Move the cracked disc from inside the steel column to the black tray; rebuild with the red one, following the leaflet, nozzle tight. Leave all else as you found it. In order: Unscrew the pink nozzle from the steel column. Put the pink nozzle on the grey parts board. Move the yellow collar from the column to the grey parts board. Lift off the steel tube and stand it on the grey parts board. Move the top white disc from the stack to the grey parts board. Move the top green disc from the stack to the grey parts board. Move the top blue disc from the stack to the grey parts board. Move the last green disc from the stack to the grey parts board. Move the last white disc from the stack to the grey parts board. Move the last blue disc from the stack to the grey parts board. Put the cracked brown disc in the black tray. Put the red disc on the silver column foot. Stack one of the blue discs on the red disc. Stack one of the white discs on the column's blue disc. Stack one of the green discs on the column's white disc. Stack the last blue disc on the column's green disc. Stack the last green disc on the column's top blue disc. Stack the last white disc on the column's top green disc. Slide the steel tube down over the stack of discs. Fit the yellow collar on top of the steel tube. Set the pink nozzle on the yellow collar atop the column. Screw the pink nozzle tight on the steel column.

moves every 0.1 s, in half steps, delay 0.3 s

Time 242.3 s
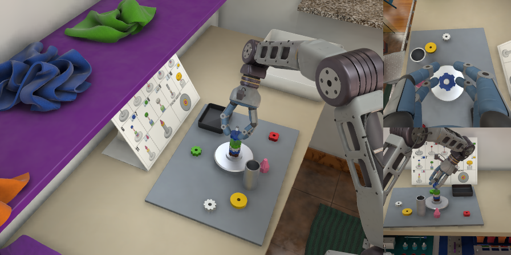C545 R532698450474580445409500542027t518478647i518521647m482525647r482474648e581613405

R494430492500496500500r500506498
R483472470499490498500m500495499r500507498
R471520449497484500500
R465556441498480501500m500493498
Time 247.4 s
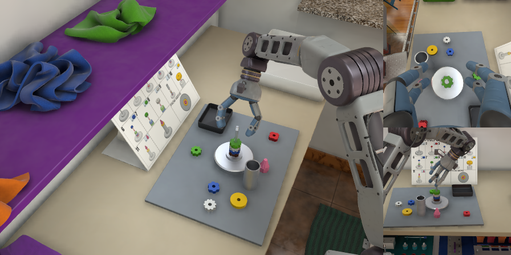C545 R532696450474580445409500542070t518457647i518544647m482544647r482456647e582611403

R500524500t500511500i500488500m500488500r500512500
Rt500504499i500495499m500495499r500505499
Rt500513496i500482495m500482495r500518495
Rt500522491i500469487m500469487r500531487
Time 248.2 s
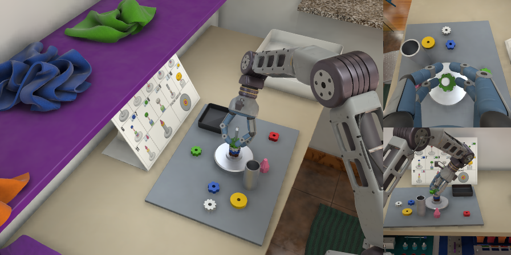C545 R532710450474580445409500542000t518491641i518505639m482523646r482476646e580617408

R500434500t500487505m500499501r500502501
R500420500m500497500r500504500
R500414500t500499500i500502500r500505500
R498416501m500496500
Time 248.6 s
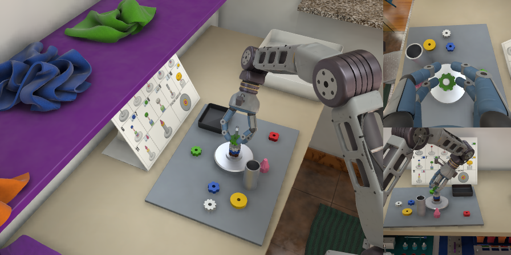C545 R532704450474580445409500542023t518480646i518518646m482525647r482474647e580615406

R497418500m500495499r500506499
R492428496
R472472484m500494498r500506498
R451520475
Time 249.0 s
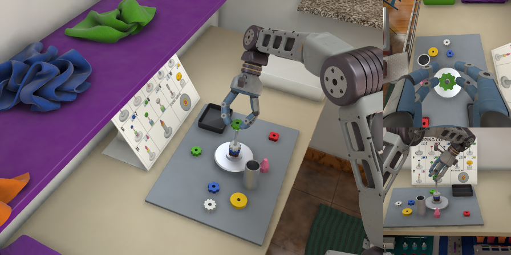C545 R532686450475580446409500542029t518477647i518522646m482525648r482475648e582610402

R443558472m500493498r500507498
R446576472
R447584471m500492498r500507498
R449582472
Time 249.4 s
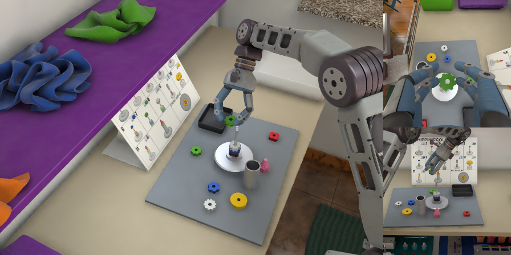C545 R525683447475580445409500542029t518477647i518522646m482525647r482476647e581608399

R449584472r500508497
R450584474m500491497
R454584476
R461584481m500490497r500508498
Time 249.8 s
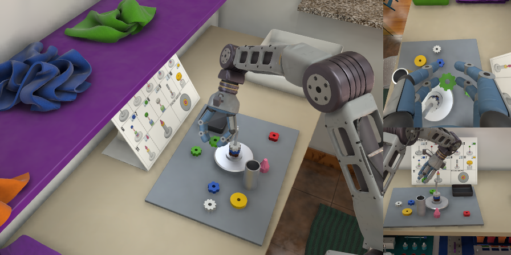C545 R513701441475580445409500542029t518477647i518522646m482525647r482476647e573612400

R473582486r500509498
R485572491m500490497
R493554495r500510498
R499536498m500489497
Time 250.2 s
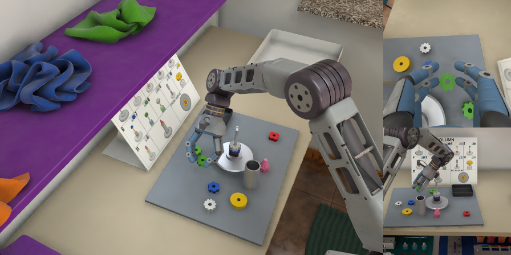C545 R504719436475580445409500542029t518477647i518522646m482524647r482476647e566619403

hold
R500504500m500489497r500511497
R500500500
Rm500488497r500512497
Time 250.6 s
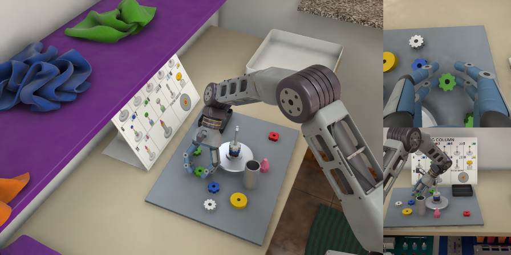C545 R503729435474579445409500542029t518477647i518522646m482524647r482475647e562625406

Rt500498500i500503500m500490497r500510497
Rt500494500i500506500m500494497r500506497
R500498500t500491500i500509500m500499498r500501498
Rt500490500i500511500m500504498r500496498
Rt500489500i500511500m500509499r500490499
Rt500489500i500512500m500515500r500485500
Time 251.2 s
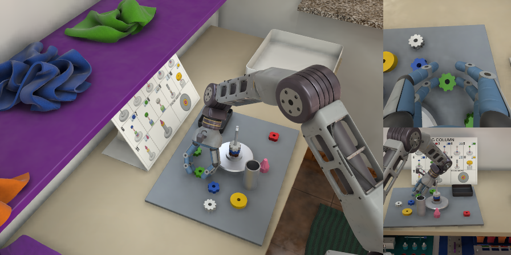C545 R503729435474580445409500542034t518475647i518525646m482524646r482476647e562625406

R500496500t500489500i500512500m500517501r500483501
R501478502t500489500i500512500m500516501r500484501
R501458502t500489500i500512500m500514501r500486501
R507440505t500491500i500510500m500511501r500489501
